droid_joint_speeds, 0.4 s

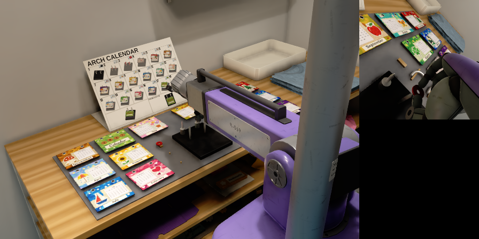R joints 13 84 96 -39 -72 78, 639 -242 88, 0 -4 -100, 14 -99 4, 2, tips 18 31 104, 19 62 105, 6 34 79, -8 29 72, -17 31 63. Torso joints 687. Base. Camera -244 536 785, 69 -51 -51, -63 -78 -6

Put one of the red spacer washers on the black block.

[-0.06, -0.07, -0.007, -0.23, 0.05, 0.17, 1.00, 0.000, 0.000, 0.000, 0.000, 0.000, 0.000, 0.000, 0.000, 0.000, 0.000, 0.000, 0.000, 0.000, 0.000, 0.000, 0.000, 0.000, 0.000, 0.000]
